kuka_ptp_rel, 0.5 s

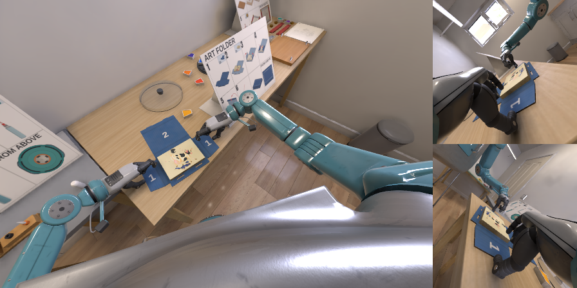R joints 41 23 -36 74 101 -76 -84, 463 -66 20, -7 49 -87, -13 86 49, 38, tips 14 10 113, 15 82 114, 6 44 74. L joints -10 35 -5 120 82 -45 -57, 376 163 21, 27 -41 -87, -47 73 -49, 38, tips 14 -10 113, 15 -82 114, 6 -44 75. Torso joints 287. Base. Camera 140 -19 526, 49 -14 -86, -27 -96 0

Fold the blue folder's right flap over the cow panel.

R: PTP_REL {A1 -0.11, A2 0.18, A3 -0.06, A4 2.71, A5 -0.50, A6 0.57, A7 2.49}
R: GRIP(27.2)
R: SET_thumb({thumb_x 0.4, thumb_y 0.5, thumb_z 1.2})
L: PTP_REL {A1 0.88, A2 0.12, A3 -0.48, A4 1.96, A5 -2.43, A6 -0.34, A7 3.67}
L: GRIP(27.4)
L: SET_thumb({thumb_x 1.3, thumb_y -1.2, thumb_z -0.1})
